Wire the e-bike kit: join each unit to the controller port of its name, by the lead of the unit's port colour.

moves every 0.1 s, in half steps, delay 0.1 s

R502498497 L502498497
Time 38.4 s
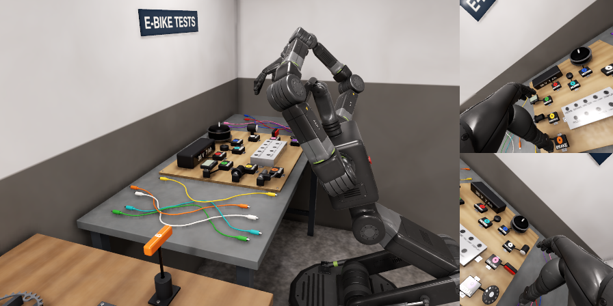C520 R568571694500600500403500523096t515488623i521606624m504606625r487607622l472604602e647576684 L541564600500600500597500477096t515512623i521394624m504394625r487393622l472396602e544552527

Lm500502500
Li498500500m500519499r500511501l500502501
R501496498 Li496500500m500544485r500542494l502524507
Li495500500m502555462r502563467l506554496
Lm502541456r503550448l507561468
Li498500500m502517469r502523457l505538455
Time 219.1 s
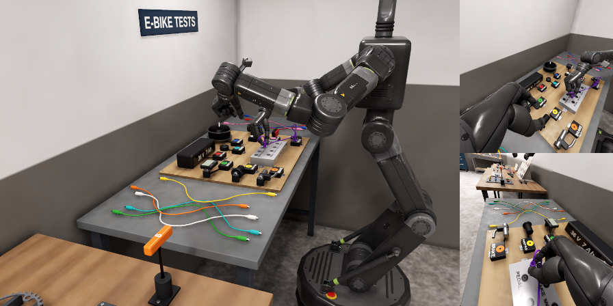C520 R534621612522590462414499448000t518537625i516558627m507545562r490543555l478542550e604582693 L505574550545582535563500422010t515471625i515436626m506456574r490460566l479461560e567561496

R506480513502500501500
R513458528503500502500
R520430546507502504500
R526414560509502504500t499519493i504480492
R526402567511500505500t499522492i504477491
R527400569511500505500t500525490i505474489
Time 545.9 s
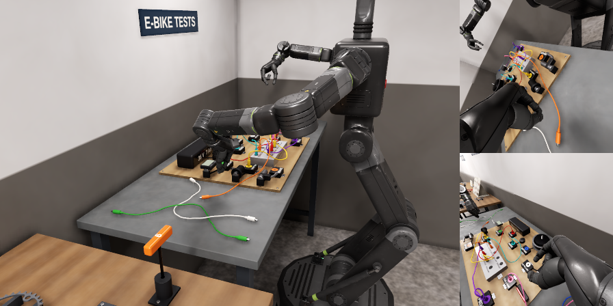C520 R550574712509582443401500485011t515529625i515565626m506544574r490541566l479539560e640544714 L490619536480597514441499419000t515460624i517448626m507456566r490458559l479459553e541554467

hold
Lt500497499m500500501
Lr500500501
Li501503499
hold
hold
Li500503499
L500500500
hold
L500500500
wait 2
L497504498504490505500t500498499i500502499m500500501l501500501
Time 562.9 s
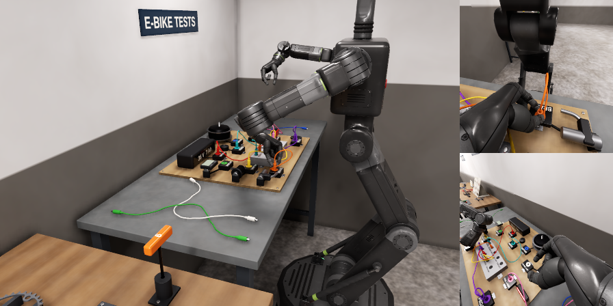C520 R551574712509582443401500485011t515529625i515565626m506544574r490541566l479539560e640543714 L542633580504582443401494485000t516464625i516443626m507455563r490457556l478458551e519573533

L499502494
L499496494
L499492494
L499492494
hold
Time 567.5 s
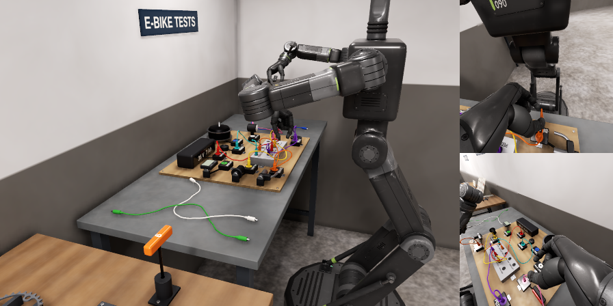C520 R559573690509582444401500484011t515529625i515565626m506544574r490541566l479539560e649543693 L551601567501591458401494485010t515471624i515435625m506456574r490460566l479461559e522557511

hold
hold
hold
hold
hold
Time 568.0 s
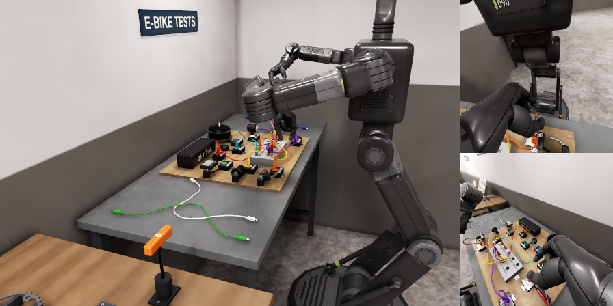C520 R559575692509582443401500484011t515529625i515565626m506544574r490541566l479539560e649543693 L551601569501590457401494485010t515471624i515435625m506456574r490460566l479461559e522557511

hold
hold
hold
hold
hold
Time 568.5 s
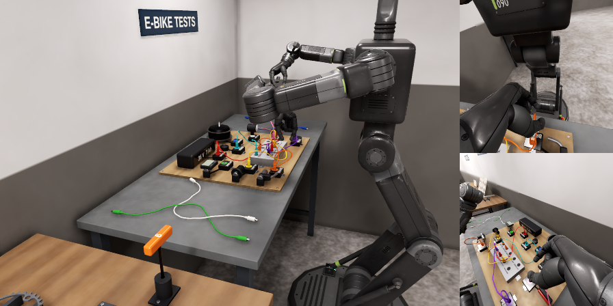C520 R559574690509582443401500484011t515529625i515565626m506544574r490541566l479539560e649543692 L551601567501590457401494485010t515471624i515435625m506456574r490460566l479461559e522557511

R528500487503508499500 L492498490504490500500
R560504474506516502500 L480500483506478502500
R594508465509526501500 L470500476511464502500
R611512457509530501500 L462500473512454503500
R619514455510534499500 L455502471514446504500
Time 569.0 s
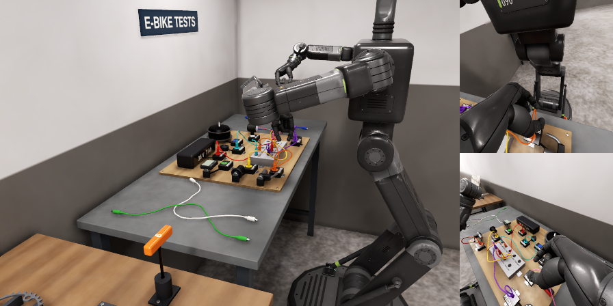C520 R571576686502584446400500496011t515529625i515565626m506544574r490541566l479539560e671532688 L547601565507592462405494468010t515471624i515435625m506456574r490460566l479461559e523557500

R617516454510534499500e630396420 L450502468515442507500
R617516454510534499500e617410407 L447504468513440509500
R612514455508532498500 L448502466512440510500
R595512464507528497500 L450504468512440510500
R569508473506520499500 L450502468511440512500
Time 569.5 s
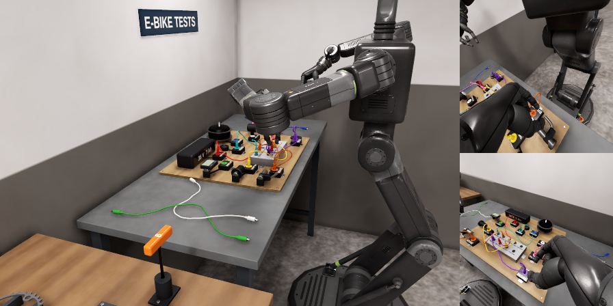C520 R598580676489588454403500524011t515529625i515565626m506544574r490541566l479539560e698511666 L535602558516596478432495427010t515471624i515435625m506456574r490460566l479461559e528556477

R538504486503512499500 L451504469510440514500e537482417
L451504469509440515500
R500500500 L454504468506440516500
L457504467505440515500
L461504468504440517500
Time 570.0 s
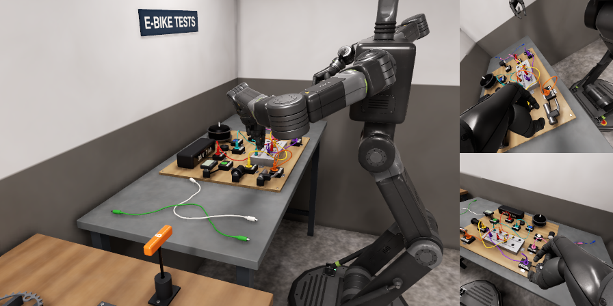C520 R606581673485589457405500532011t515529625i515565626m506544574r490541566l479539560e702509661 L524603551511599493477495403010t515471624i515435625m506456574r490460566l479461559e538552458

L466504468501440517500
L468504468501440517500
L472504465499438516500
L477506466497438515500
L481506466495438516500
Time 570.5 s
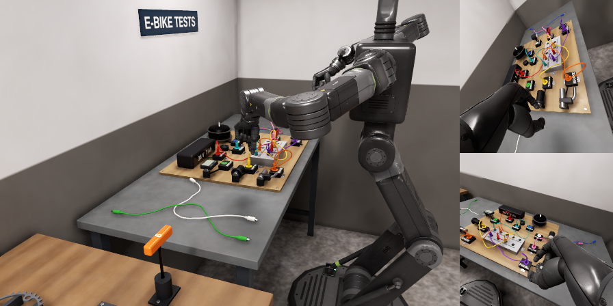C520 R606581673486589457405500531011t515529625i515565626m506544574r490541566l479539560e701509661 L516604543499600496528496404010t515471624i515435625m506456574r490460566l479461559e547549448

L486506467493440515500
L491504466491440513500
L498506463490438512500
L505506463489438514500
L515508462487438513500
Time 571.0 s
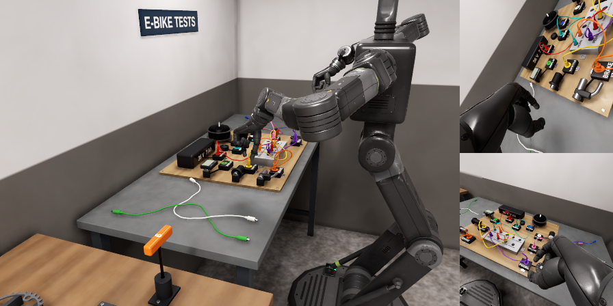C520 R606581673486589457405500531011t515529625i515565626m506544574r490541566l479539560e701509661 L514606534492599487571497430010t515471624i515435625m506456574r490460566l479461559e549550446

L522510459486438510500e481518521
L522514459486438507500e476524530
L516516460484440506500
L510522462482440505500
L506524461482438503500
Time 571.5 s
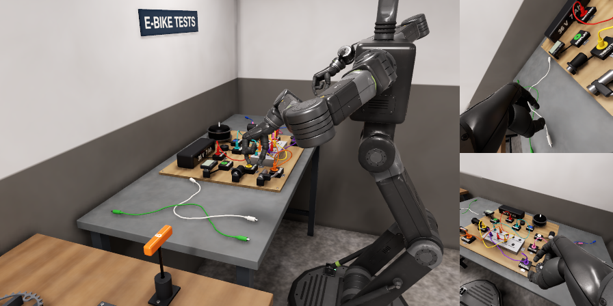C520 R606581673486589457405500531011t515529625i515565626m506544574r490541566l479539560e701509661 L519609524494596473596498474010t515471624i515435625m506456574r490460566l479461559e544557452

L502528461481438500500
L498530463482438498500e471520545
L496534466483442496500e456478546
L490532467483444496500e448450547
L487530465483444496500e452446545
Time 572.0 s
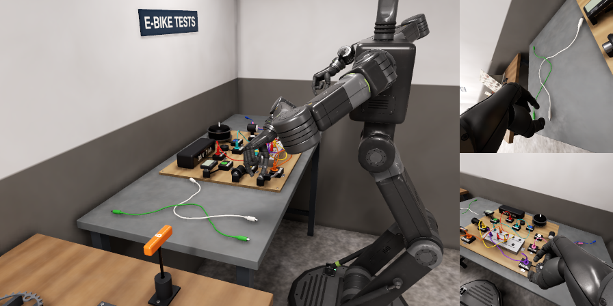C520 R606581673486589457405500531011t515529625i515565626m506544574r490541566l479539560e701509661 L520616515511592461597498524010t515471624i515435625m506456574r490460566l479461559e536557463

L484532466484442495500e465466539
L482536465485440493500e476484534
L481540464487438491500e482496531
L479542463488440490500e482492531
L477542462489440488500e480486535
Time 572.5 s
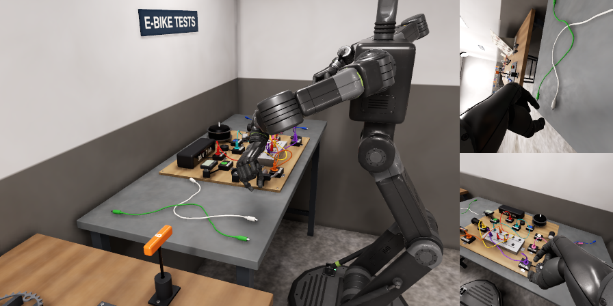C520 R606581673486589457405500531011t515529625i515565626m506544574r490541566l479539560e701509661 L517624507536585462574500567010t515471624i515435625m506456574r490460566l479461559e530552471

L478538464490444489500e481482533
L480536468493450488500e483488534
L483528475494460491500e489494524
L486520481497470493500e494506517
R498498499 L493512488498482496500
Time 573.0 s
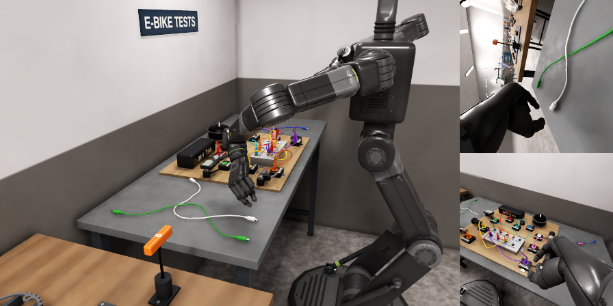C520 R605581673486589457405500531011t515529625i515565626m506544574r490541566l479539560e701509661 L514632500557579475540500592010t515471624i515435625m506456574r490460566l479461559e526550478

L497504493
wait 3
L498500499
R498500499
L497500501
R497500501
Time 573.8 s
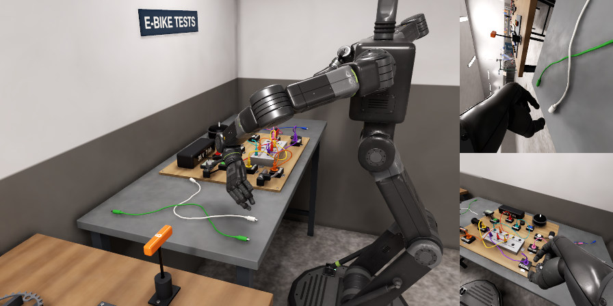C520 R605581673486589457405500531011t515529625i515565626m506544574r490541566l479539560e701509661 L513634499559578478535500594010t515471624i515435625m506456574r490460566l479461559e526551478

hold
hold
hold
L497510498497504493500
L495520497494506487500
L494526498491508480500
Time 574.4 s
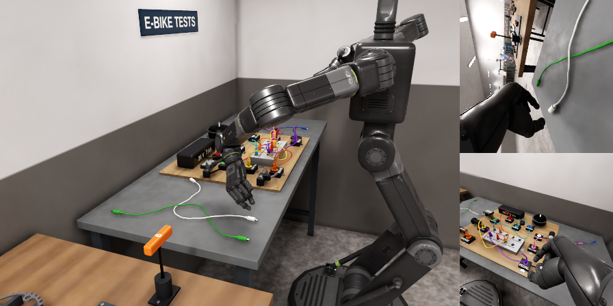C520 R605581674486589457405500531011t515529625i515565626m506544574r490541566l479539560e701509661 L513634499560576476536500593010t515471624i515435625m506456574r490460566l479461559e526552481

L494526498491508480500
L494526498490510482500
L495526497490510482500
L496524500490510482500
L496524500491508485500
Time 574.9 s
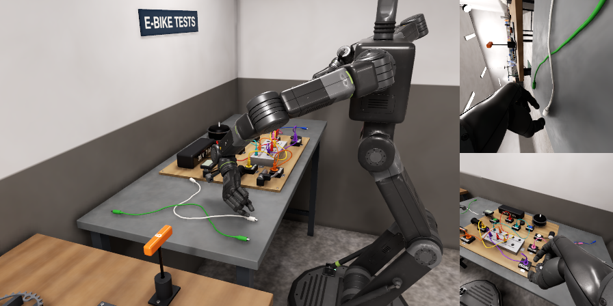C520 R605581674486589457405500531011t515529625i515565626m506544574r490541566l479539560e701509661 L512640498570563466543501590010t515471624i515435625m506456574r490460566l479461559e525559491

L497522498492506490500
L498520496
R499498497
hold
hold
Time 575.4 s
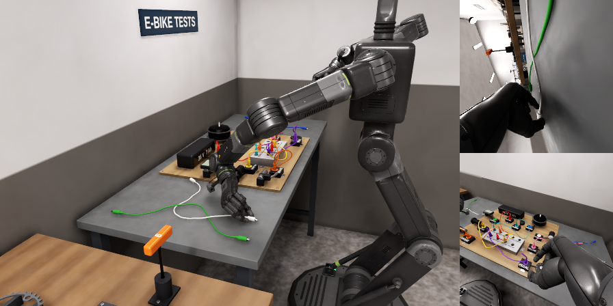C520 R605581674486589457405500531011t515529625i515565626m506544574r490541566l479539560e701509661 L511644498572557461546503589010t514471624i515435625m506456574r490460566l479461559e525563495

hold
Lt500496500i500505500
hold
Lt501496500i501505500
Lt501496500i501505500
Lt501496500i501505500
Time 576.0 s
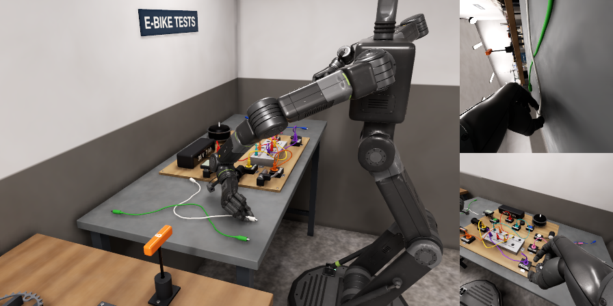C520 R605581674486589457405500531011t515529625i515565626m506544574r490541566l479539560e701509661 L511644498572557461546503589004t514468624i516440626m506456574r490460566l479461559e525563495

Lt500496500i500506500
Lt501495498i501507497
Lt502484494i503517492m500500497r500500497l500500498
Lt502482493i503518492l501500497
Lt502486495i502512495m500500497r500500497
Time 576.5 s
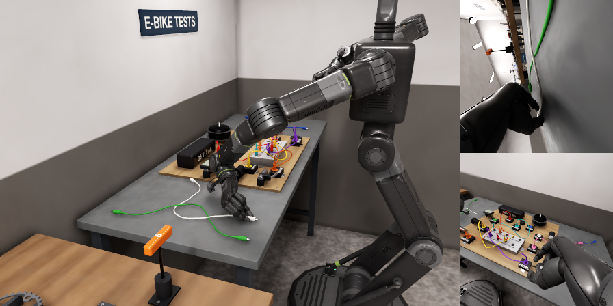C520 R605581674486589457405500531011t515529625i515565626m506544574r490541566l479539560e701509661 L511644498572557461546503589001t515466624i516444625m506456573r490460565l479461558e525563495

Lt502487496m500500497r500500497l501499497
Lm500500497r500500497
Lm500500497r500500497l500500498
Lm500500497r500500497l500500498
hold
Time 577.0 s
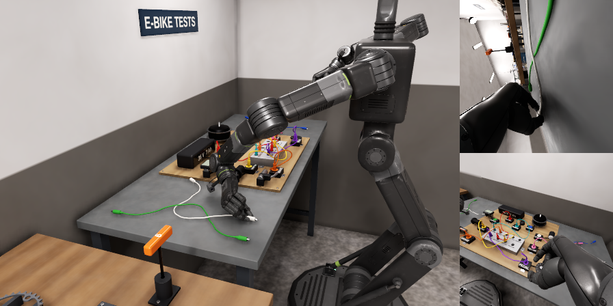C520 R605581674486589457405500531011t515529625i515565626m506544574r490541566l479539560e701509661 L511644498572557461546502589001t515466624i516443625m506456567r491460559l479460553e525563495

Lm500500497r500499497l500499498
hold
Lm500500497r499499498l500499498
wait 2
Lt501493498i501506498
Lt500499500i500501500m500500501r501500500l500500501
Lt500501500i500499500
Lt500502500i500499500
Lt500502500i500498500
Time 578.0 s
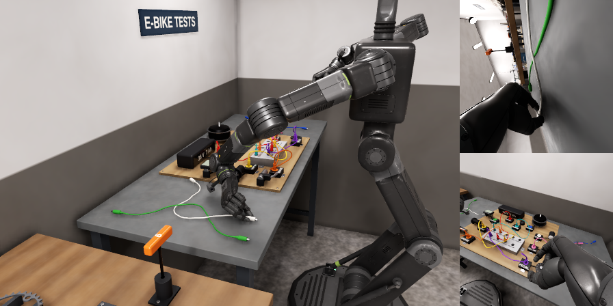C520 R605581674486589457405500531011t515529625i515565626m506544574r490541566l479539560e701509661 L511644498572557461546503589003t514467624i516442625m506456564r491459557l478459552e525563495

Lt500503500i499497500
Lt500503500i499496500
Lt500501500i499496500m500500502r499500502l500501501
Lr499501502
Li500499500m500500502l500500501
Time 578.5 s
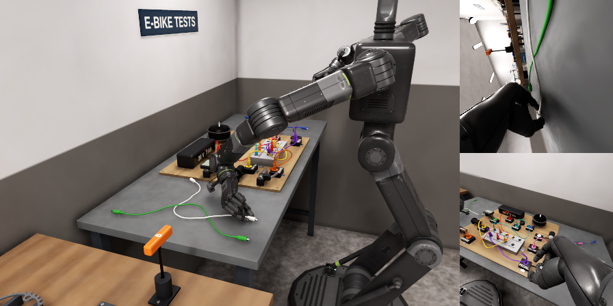C520 R605581674486589457405500531011t515529625i515565626m506544574r490541566l479539560e701509661 L511644498572557461546502589009t514470624i515437625m506456566r490459558l478459553e525563495

Lr500500502l501500501
Lr500500501
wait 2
Lt501495500i500505500m500501508r500500507l500501506
hold
Li501505500r500500505
Lt501496500i501505500
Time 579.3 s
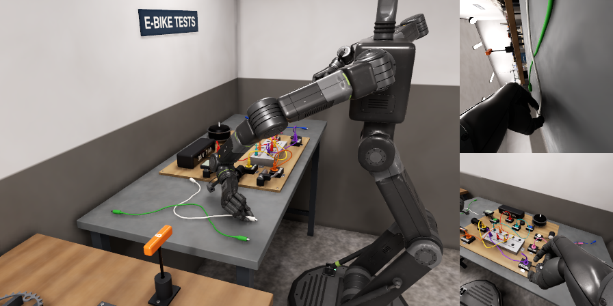C520 R605581674486589457405500531011t515529625i515565626m506544574r490541566l479539560e701509661 L511644498572557461546502589003t514467624i516441626m506457574r490460566l478461559e525563495

Lt501497499i501504499m500499500
Lt502489497i502512496m500500497r500500498l501500498
Lt501486495i502514494r500500497
Lm500500497r500500497l501500497
L500500500t501486495i502514495m500500497r500500497
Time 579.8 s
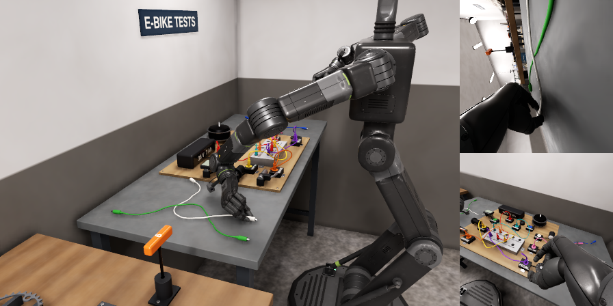C520 R605581674486589457405500531011t515529625i515565626m506544574r490541566l479539560e701509661 L511644498572557461546503589000t514465624i516443625m507457572r490460563l479461557e525563495

Lm500500497r500500497l501500498
Lt502486496m500500497r500500497l500500498
hold
Lm500500497r500500497l500500498
hold
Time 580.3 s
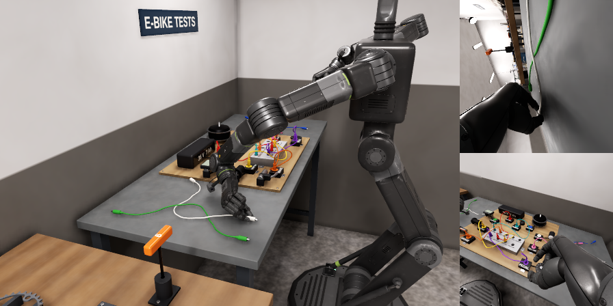C520 R605581674486589457405500531011t515529625i515565626m506544574r490541566l479539560e701509661 L511644498572557461546503589000t514465624i516442625m507456568r490460560l479461554e525563495

Lm500500497r500499497l500499498
hold
Lm500500497l500499498
Lm500499498r499499499l500499499
hold
L498496499t502488496i502513495m500499499r499498499l500499499
L499480497502500501500t503489497i502512496
L499458497503502502500t503490497i502511496
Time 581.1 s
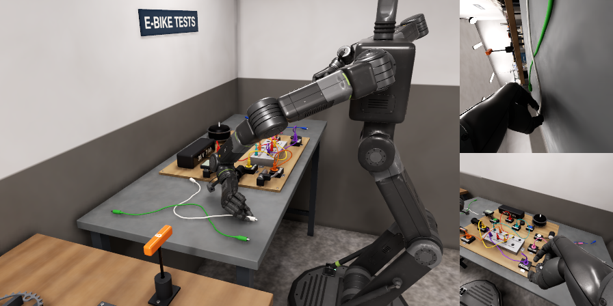C520 R605581674486589457405500531011t515529625i515565626m506544574r490541566l479539560e701509661 L511643498572558461546502589001t515465624i516442625m507455563r490457556l478458551e525562494

L496432495506510509500t502490497i502510497e491440451
L493414493511520516500t501491497e493422436
L493402488516530522500i501509497e504408417
L493398486520534527500t501489497i501511496e516414413
L493396486525538528500t502487496i502513495e530416402
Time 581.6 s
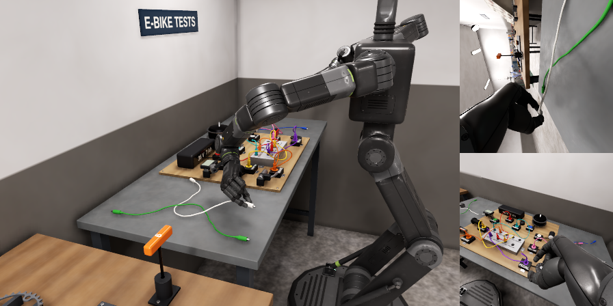C520 R605581674486589457405500531011t515529625i515565626m506544574r490541566l479539560e701509661 L510626496558569457559501581001t515465624i516442626m507455563r490457556l478458551e525544478

Re500498500 L491396485526538526500t502486495i503515494
L492398483527538525500t502484494i503516494
L491396485530538524500t503482493i503517493
L489400484532538521500i503518492
L488398482533538519500
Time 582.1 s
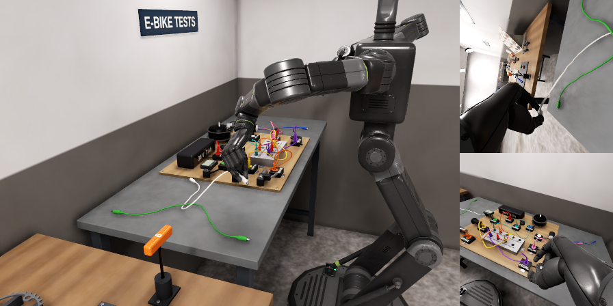C520 R605581673486589457405500531011t515529625i515565626m506544574r490541566l479539560e701509661 L506602493527589462581501559001t515464624i518443626m507455563r490457556l478458551e539530454

L487402480532538516500i501518492
L487404480535538516500
L485406479536538514500
L482406476537538512500
L480410475537538509500t505485495i500515494
